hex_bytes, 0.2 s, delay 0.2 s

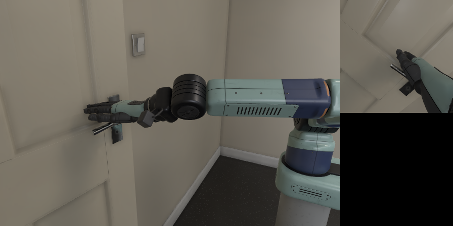R -143 277 575, -41 88 22, -79 -47 40, 31, tips 55 104 74, 27 144 97, 4 155 100, -17 145 97, -40 122 85. Camera 1278, 0 34 94, 100 1 0

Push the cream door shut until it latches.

7CA91B8918088087D9B2B8008008007F98127E3800800800800800800800800800
